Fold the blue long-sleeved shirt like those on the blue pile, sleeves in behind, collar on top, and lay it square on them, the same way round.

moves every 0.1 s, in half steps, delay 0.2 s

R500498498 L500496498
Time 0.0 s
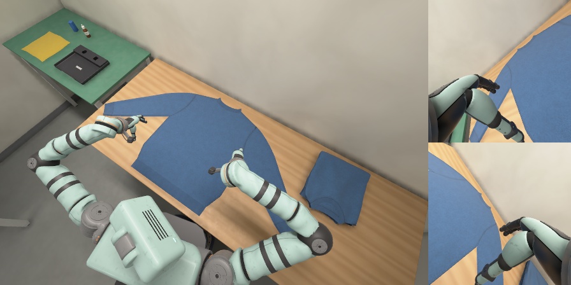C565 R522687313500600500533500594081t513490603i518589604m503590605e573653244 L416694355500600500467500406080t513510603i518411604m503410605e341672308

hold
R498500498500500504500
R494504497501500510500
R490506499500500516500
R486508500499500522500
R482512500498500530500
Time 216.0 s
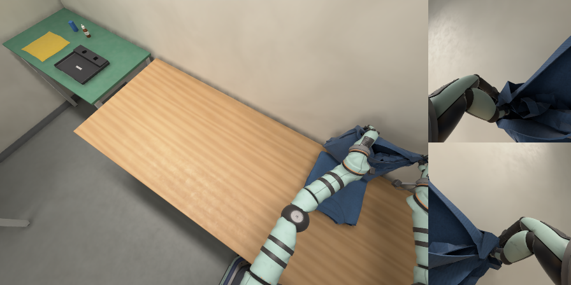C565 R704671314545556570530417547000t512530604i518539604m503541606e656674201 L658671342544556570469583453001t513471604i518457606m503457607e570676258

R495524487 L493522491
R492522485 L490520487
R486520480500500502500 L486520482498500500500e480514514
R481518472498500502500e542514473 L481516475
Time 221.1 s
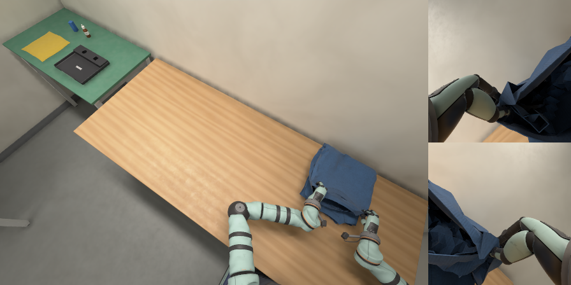C565 R673729269536574556540433563000t512530604i518539604m503541606e688711166 L627729298536574557460567438001t513472604i518458606m503458607e527712267

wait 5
R498500496 L498500496
R498504496 L497504496
R497510494 L497508496
R495514493 L497512494
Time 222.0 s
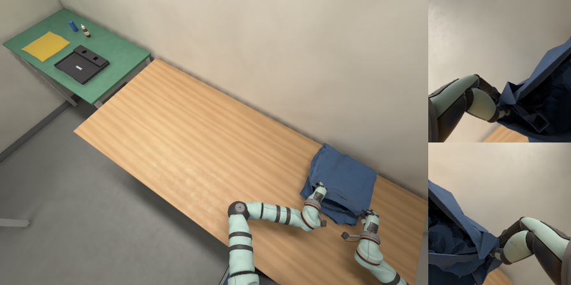C565 R673729269536574556540433563000t512530604i518539604m503541606e688711166 L627729298536574557460567438001t513472604i518458606m503458607e527712267

R495516493 L497516492
R497518492 L495518491
R497518492 L495518491
R497518492 L497518492
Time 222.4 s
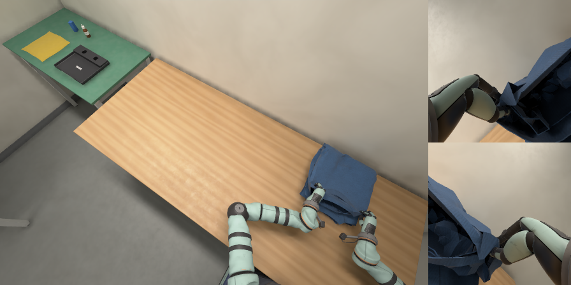C565 R672732268536574557540433562000t512530604i518539604m503541606e688713166 L627732297536574557460567438001t513472604i518458606m503458607e526714266

R497518492 L497518494
R495518493 L495518493e500506498
R495518493502500498500 L495518491e500506498
R497518492 L495518491502500498500e500510496
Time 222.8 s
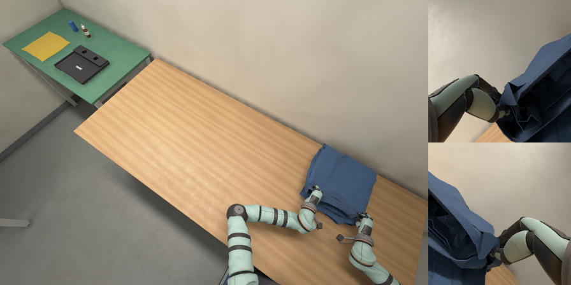C565 R672737267536574556540433563000t512530604i518539604m503541606e687716164 L626737296536574557460567438001t513472604i518458606m503458607e526717264

R497516492502500498500 L497516492
R497514494502500498500 L497514494502500498500
R497512494502500498500e498502500 L497512496
R498508496502500498500 L498508496502500500500
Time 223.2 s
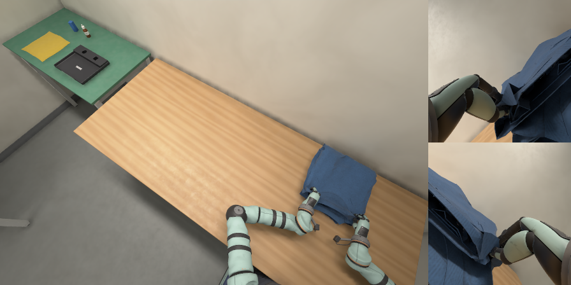C565 R671742266537573557539432562000t512530604i518539604m503541606e686719163 L625742295537573557461568438001t513472604i518458606m503458607e525719264

L498504496502500500500
R498500498
hold
hold
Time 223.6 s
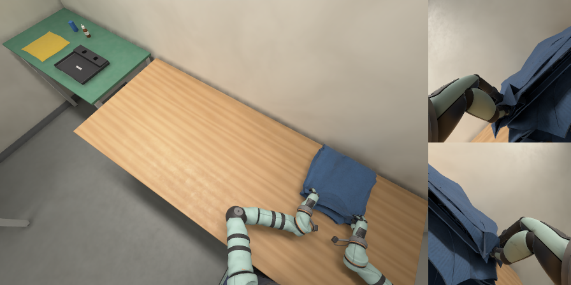C565 R671744265538572559539430561000t512530604i518539604m503541606e686719163 L625744294537572559461570439001t513472604i518458606m503458607e525721263

R500498498 L500500498
Rt506536480i496476485 Lt505462480i496527484m502516490
Rt504526488i498487492m501494495 Lt503473488i498516492m501507494
Rt501502498i500511501m500511499 Lt501496498i500495499m500490498
Rt500485500i500523501m500520500 Lt500514500i500481501m500481500
Rt500481501i499522501m499523500 Lt500518500i500478499m501479499
Rt500479501i499520499m499518499 Lt500521500i500478498m501482499
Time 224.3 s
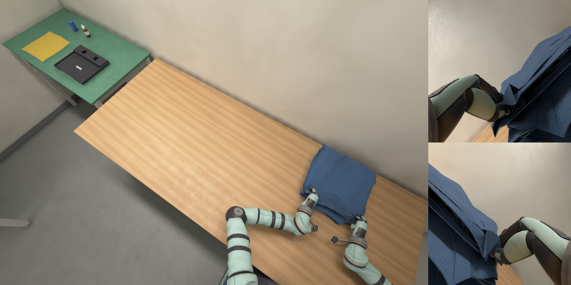C565 R671744265538572558539431561000t513531604i518542605m504544606e686719163 L625744294537572559461570439003t513471604i518455606m502455606e525721263

Ri500509499m500508499 Lt500520500i500490498m501492499
Rt500486500i500503500 Lt500520500i500498500m500498500
Rt500487500m500499500 Lt500519500
Lt500518501
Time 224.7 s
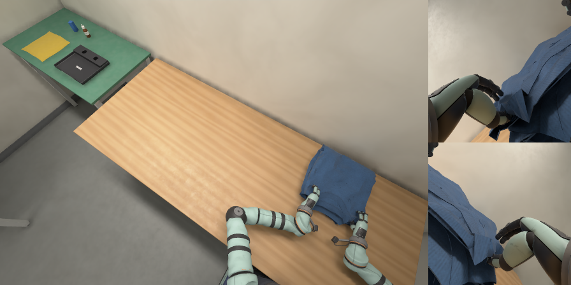C565 R671744265538572559539430560036t513518604i517566605m503567605e686719163 L625743294537572559461570439034t513480603i518432604m503433605e525721263

Rt500490500 Lt500517501
R500500500
L500504500t500516501
R498498500t500492501 L500504500
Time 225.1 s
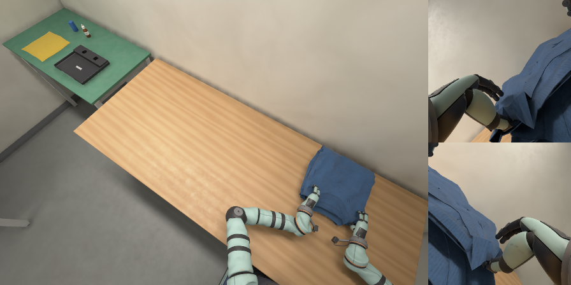C565 R671744265538572559539430561041t513513604i517566606m503566605e686719163 L625743294537572559461570439039t513486603i518434605m503434605e525720263

R498498500 L500504500
L500504500
R500498500 L498504500
R498498498t501494501 L498502498
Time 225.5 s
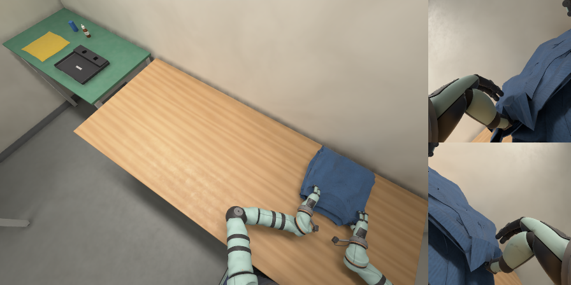C565 R671743265538572558539430561042t513511604i517566606m503566605e686719163 L625743294537572559461569439040t513486604i518434605m503434605e525720263

R498498498
R497498496t500495500 L498502496
R495496495t500496500 L497500494
R493496491 L493500491
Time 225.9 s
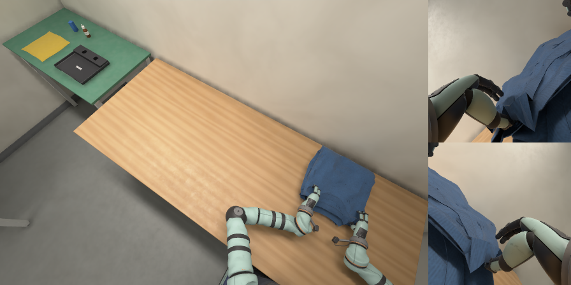C565 R671743265538572558539430561043t513511605i517566606m503566605e686719163 L625742294537572559461569439040t513487605i518434605m503434605e525720263

R492496487t500497500 L492500487
R490496485 L488500482t499514499
R486496480t500498500 L485498478
R485494476 L483498474t499513499
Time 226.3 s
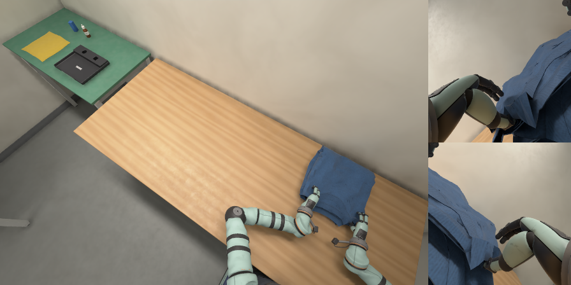C565 R670743264538572558539431561043t513510605i517566606m503566605e686720162 L624742293537572559461569439041t513488605i518434605m503434605e524721263

R481492474t500499499e503504490 L481496472t499512499
R481490472t500502500 L479494471t499511499
R481486474t500503500 L481490474t499510499e490500499
R483478476t500503500 L485480476t500494500
